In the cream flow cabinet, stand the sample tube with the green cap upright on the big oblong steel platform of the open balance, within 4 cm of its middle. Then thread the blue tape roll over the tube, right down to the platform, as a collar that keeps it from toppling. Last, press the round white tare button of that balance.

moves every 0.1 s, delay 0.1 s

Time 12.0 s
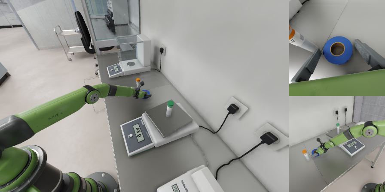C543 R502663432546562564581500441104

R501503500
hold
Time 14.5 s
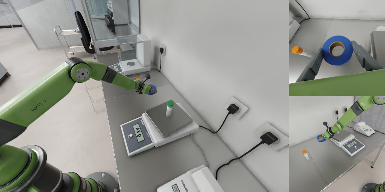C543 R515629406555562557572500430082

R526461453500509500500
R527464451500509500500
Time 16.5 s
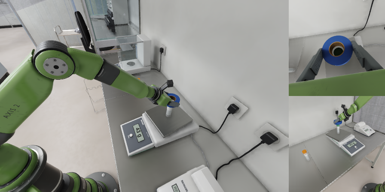C543 R539613361569561538549500413082

R499520500
R499523500
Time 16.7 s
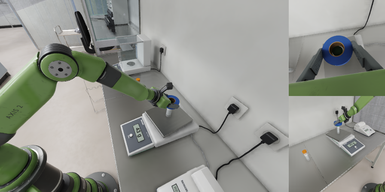C543 R539616361569562538549500413082

R499529500
R499535500
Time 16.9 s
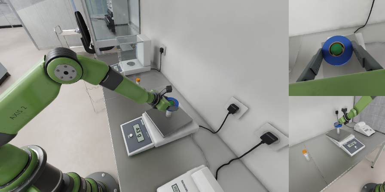C543 R539623361569562538549500413082

R500539500
R500539500
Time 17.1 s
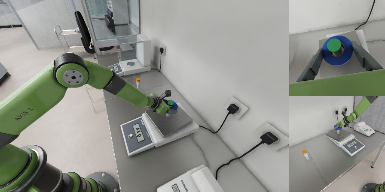C543 R539631361569562538549500413082

R500533500
R499526500
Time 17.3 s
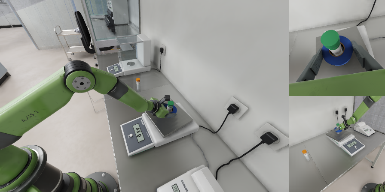C543 R539637361569562538549500413082

R499518500
R499512500
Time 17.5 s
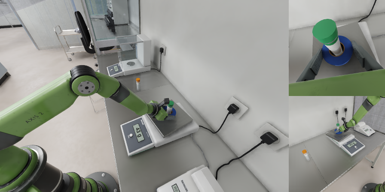C543 R539640361569562538549500413082

R500506500
hold
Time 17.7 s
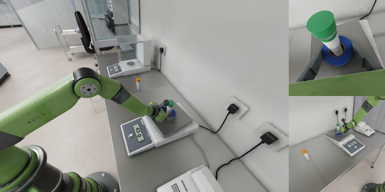C543 R539641361569562538549500413082

hold
hold
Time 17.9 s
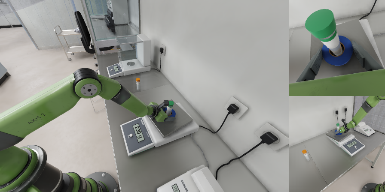C543 R539641361569562539549500413082

R499500499500500500522
hold
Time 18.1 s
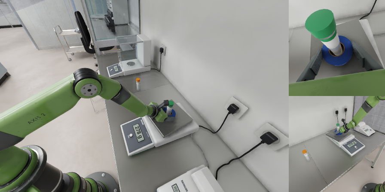C543 R539641361569562538549500413088

R500500500
R500500500
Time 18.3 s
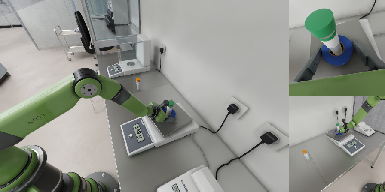C543 R539641361569562538549500413104

hold
hold
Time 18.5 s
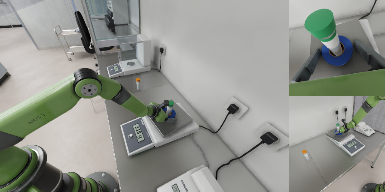C543 R539641361569562538549500413104

hold
hold
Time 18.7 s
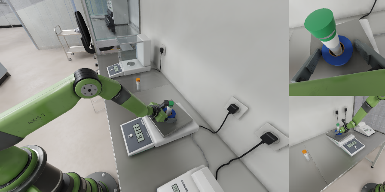C543 R539641361569562538549500413104

R496495498
R491490495
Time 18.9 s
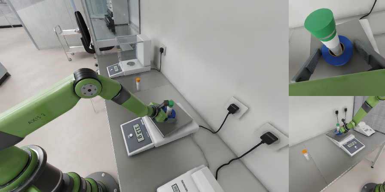C543 R538641361569562538549500413104

R481484490499500501500
R471482485498500503460
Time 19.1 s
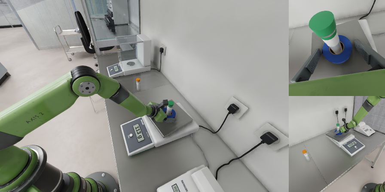C543 R534638358568562538549500413104

R459491481496499506460
R451504478495499509460
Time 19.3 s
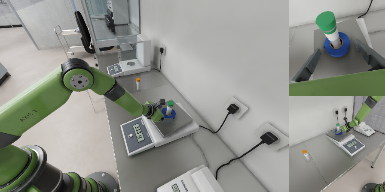C543 R526636355565566537549500413094

R445514476493499512460
R445516476493499513460
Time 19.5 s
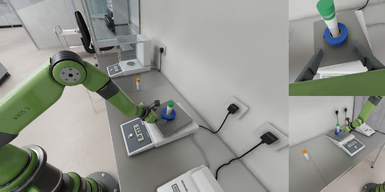C543 R516639350560573534550500413067

R445516477493499513460
R445516476493499513460
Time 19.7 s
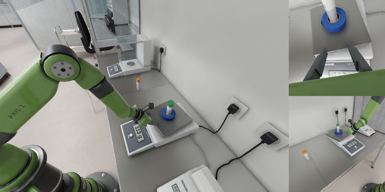C543 R506642346553579531550500414038

R445517476493498512460
R448521477493498512469
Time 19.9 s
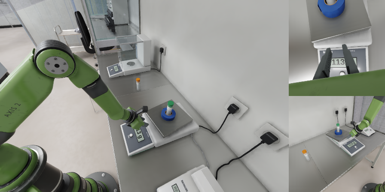C543 R498644342549583529551500414017

R457528481494498509500
R468534486496499506500
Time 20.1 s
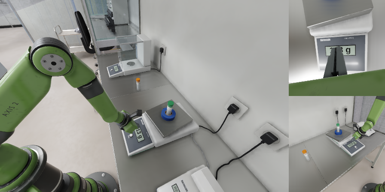C543 R490649339543587526552500415000

R479531491498499503500
R488522495
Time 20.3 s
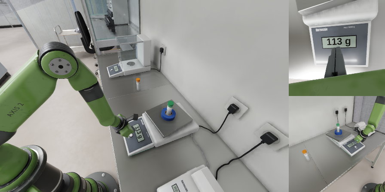C543 R485655337541588525552500415000

R495511498
hold
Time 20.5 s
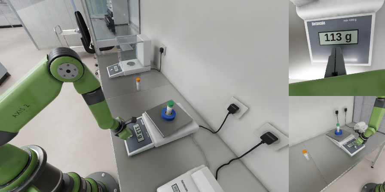C543 R484658336540588525553500415000

hold
hold
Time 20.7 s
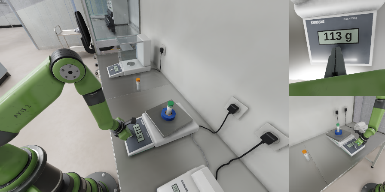C543 R484658336540588525553500415000

R500500500
R500502500
R500504500
R500505500
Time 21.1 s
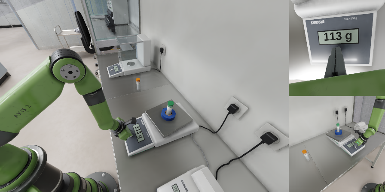C543 R484659336540588525553500415000

R501505500
R501505500
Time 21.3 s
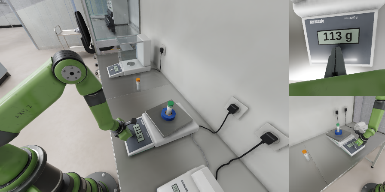C543 R485660336540588525553500415000

R501505500
R500505501
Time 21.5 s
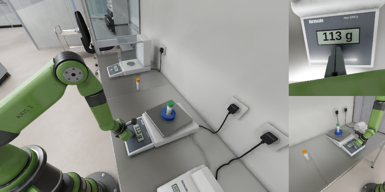C543 R485661336540588525553500415000

R500505501
R500500500
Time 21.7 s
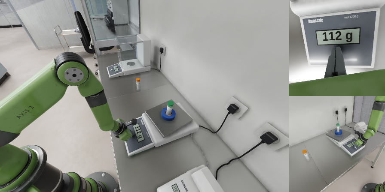C543 R485661336540588525553500415000

hold
hold
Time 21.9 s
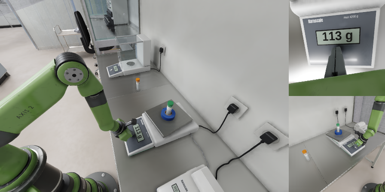C543 R484661336540588525553500415000

hold
hold
hold
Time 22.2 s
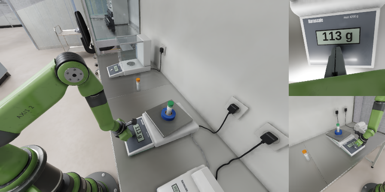C543 R485661336540588525553500415000

R499494500
R497486499500500500540
R495473497500500500540
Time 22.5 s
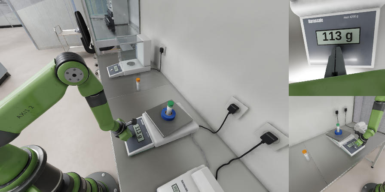C543 R484659336540588525553500415001

R493462495500500500540
R492454495500500500540
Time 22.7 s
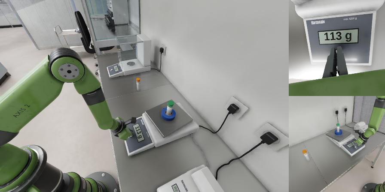C543 R483652335540588525553500415024

R491454495500500500540
R493464496500500500540
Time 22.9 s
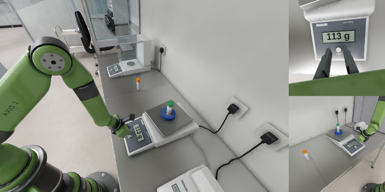C543 R482643335540588525552500415052

R495477497500500500540
R497488498500500500537
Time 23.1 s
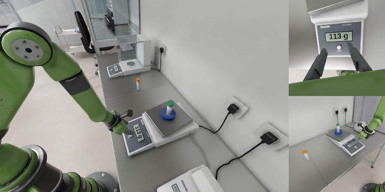C543 R481639334540588525553500415074

hold
hold
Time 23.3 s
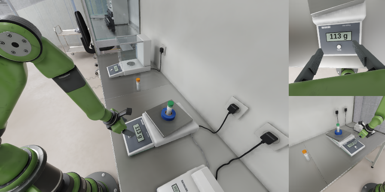C543 R480637334540588525552500415103

hold
hold
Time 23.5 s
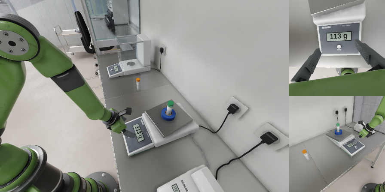C543 R480637334540588525553500415104

hold
hold
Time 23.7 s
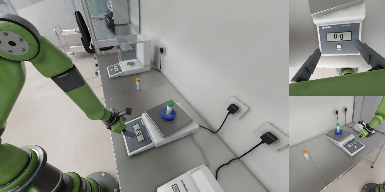C543 R480637334540588525553500415104

hold
hold
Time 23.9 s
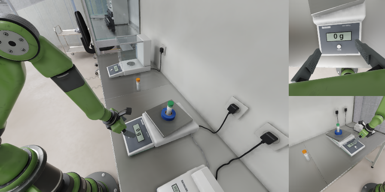C543 R480637334540588525553500415104

hold
hold
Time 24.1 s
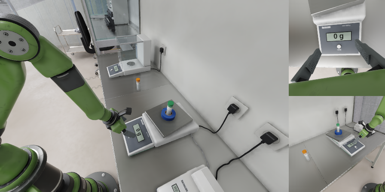C543 R480637334540588525553500415104

hold
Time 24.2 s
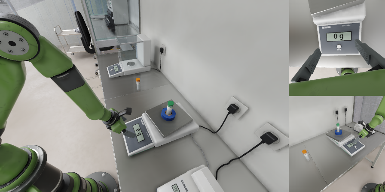C543 R480637334540588525553500415104

hold
hold
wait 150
done
